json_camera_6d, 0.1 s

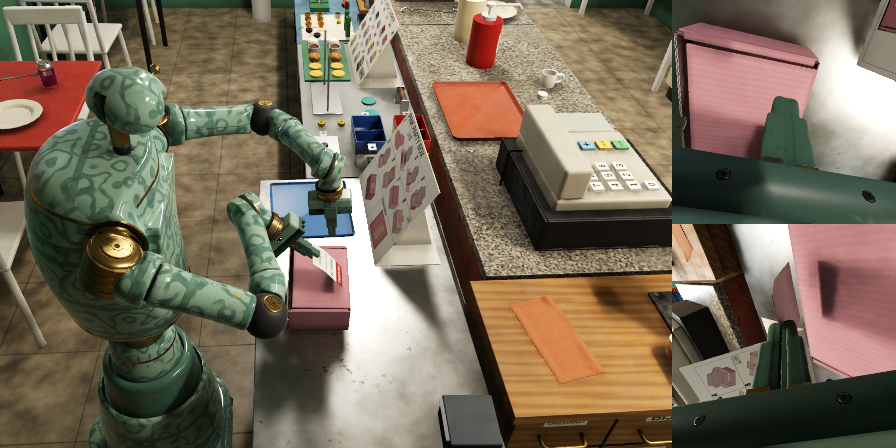R -55 74 1509, 74 49 46, -67 58 46, 0. L -10 16 1612, 5 76 65, 100 -5 -1, 0. Base. Camera 2045, 3 -75 -66
{"right": {"position": [-0.055, 0.074, 1.509], "rotation": [0.039, 0.650, -0.759, -0.673, 0.579, 0.461], "gripper": 0.000}, "left": {"position": [-0.010, 0.016, 1.612], "rotation": [-0.024, -0.654, 0.756, 0.999, -0.051, -0.012], "gripper": 0.000}, "base": [0.000, 0.000, 0.000]}

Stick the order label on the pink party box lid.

{"right": {"position": [-0.058, 0.068, 1.533], "rotation": [0.043, 0.653, -0.756, -0.672, 0.579, 0.462], "gripper": 0.000}, "left": {"position": [-0.010, 0.017, 1.611], "rotation": [-0.024, -0.654, 0.756, 0.999, -0.051, -0.013], "gripper": 0.000}, "base": [0.000, 0.000, 0.000]}
